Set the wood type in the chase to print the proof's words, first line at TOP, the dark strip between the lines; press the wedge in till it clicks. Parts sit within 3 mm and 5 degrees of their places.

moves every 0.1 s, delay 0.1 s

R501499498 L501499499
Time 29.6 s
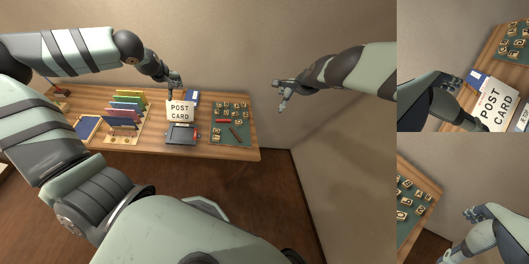C558 R579587340500600500537500593080t513490603i518589604m503590605r489590602e568509251 L477597364500600500463500407081t513510603i518411604m503411605r489410602e414531302

B501500504
L500499498 B503501515
R500500499 B506503530
B509504544
B512505555
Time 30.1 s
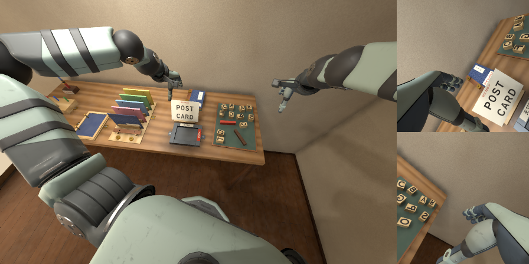C558 R578587340500600500537500593080t513490603i518589604m503590605r489590602e568509250 L476597364499600500463500407081t513510603i518411604m503411605r489410602e415531304

B514506563
B515507568
B515507570
B514507568
B513506563
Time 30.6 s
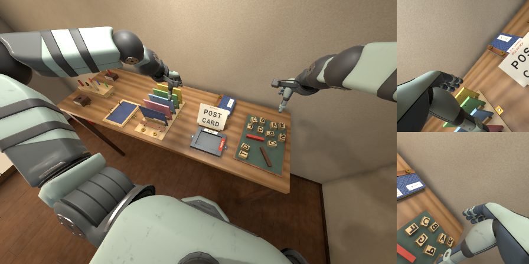C558 R578587340500600500537500593080t513490603i518589604m503590605r489590602e569509248 L477597364500600499463499407081t513510603i518411604m503411605r489410602e416531303

B511505555
B509504545
B507503531
B504502516
hold
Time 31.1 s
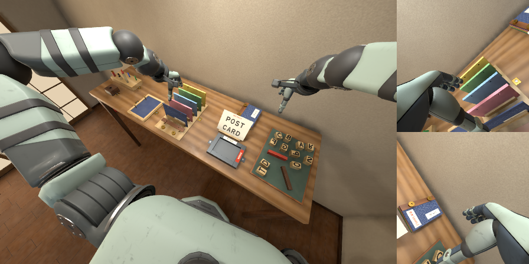C558 R579587339500600500537500593080t513490603i518589604m503590605r489590602e569508250 L477597364500600499463499407081t513510603i518411604m503411605r489410602e414531302

hold
L501499498
hold
hold
hold
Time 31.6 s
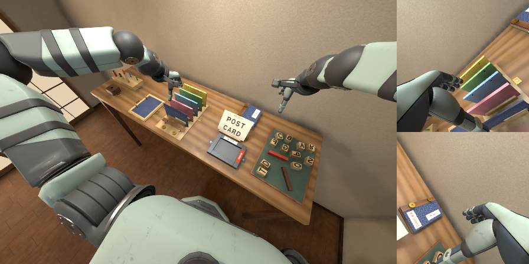C558 R579587340500600500537500593080t513490603i518589604m503590605r489590602e568509251 L477597364500600500463500407081t513510603i518411604m503411605r489410602e414531302

Rr500499500
Ri501500500m501500500r500483501
Ri502500500r501456489
R501499498m502500500r502447464
Rr502464455
